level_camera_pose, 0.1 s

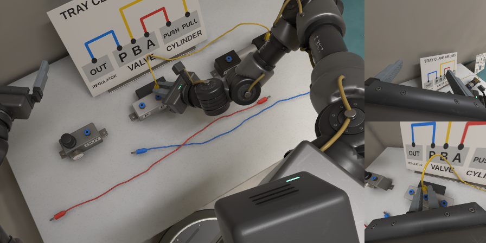R -69 1013 456, -68 62 39, 50 0 87, 13. L -351 723 378, 6 27 96, 100 1 -7, 110. Camera 1119, 0 94 33, 100 0 0
R483753364432562539550500587013 L412681344506527596600501493110

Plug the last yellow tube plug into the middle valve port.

R483753363432562539550501587000
